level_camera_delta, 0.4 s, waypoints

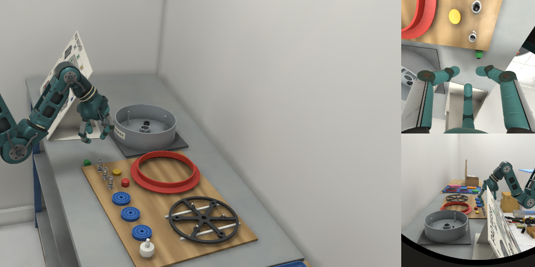R -240 835 1399, 1 98 18, -100 2 -8, 38, tips 0 -28 152, 23 13 152, -23 13 151. Base. Camera 945, 7 49 87, 99 -13 0

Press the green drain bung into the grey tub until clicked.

R477516485527497530489t500506498i493496498m507496498
